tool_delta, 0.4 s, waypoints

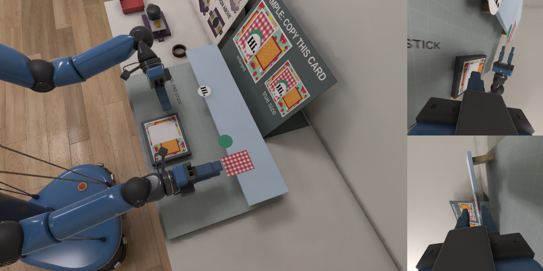R 55 671 224, 94 11 32, -10 99 -4, 30. L -100 685 439, 35 53 -77, 21 -85 -49, 0. Base. Camera 1630, 3 90 44, 100 -3 0

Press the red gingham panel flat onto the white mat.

R500500509 B500500500
